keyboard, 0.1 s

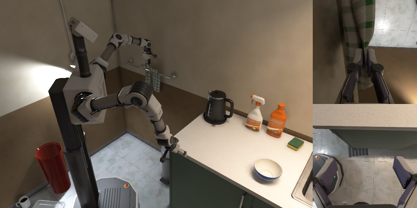R 93 1001 1061, 35 82 45, 79 0 -62, 96. L -102 909 2098, 2 100 2, -67 3 -74, 7. Camera 1128, -2 53 85, 100 3 0

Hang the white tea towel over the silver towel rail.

L> a2 f7 s2
